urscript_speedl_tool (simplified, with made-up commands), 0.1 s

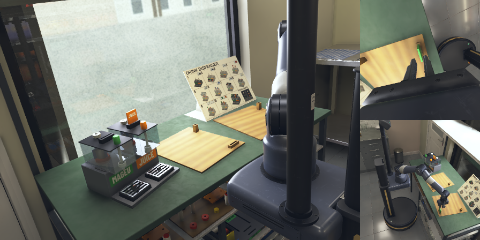R 484 499 1337, -1 100 -1, 53 0 -85, 20. Base. Camera 620, -5 37 93, 99 13 0

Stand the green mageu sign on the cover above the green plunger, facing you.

speedl(in_tool([0.001, 0.007, 0.028, 0.00, 0.00, 0.00]), a=5)
rq_move(209)
set_base([0.000, 0.000, 0.00])
